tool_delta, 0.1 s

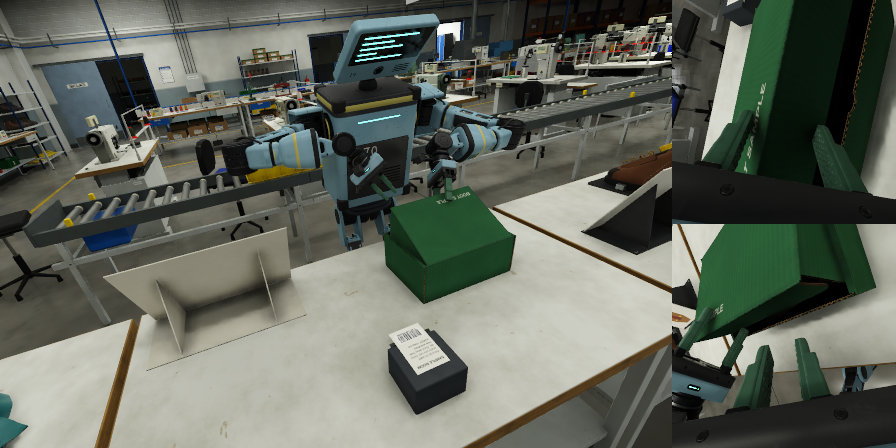R 120 394 927, 61 79 -10, -79 59 -15, 23. L 289 443 927, -12 66 -74, -26 70 66, 59. Base. Camera 636, -5 46 89, 99 12 0

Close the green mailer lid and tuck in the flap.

R513478480531491515501 L497519507493499497497 B500500500
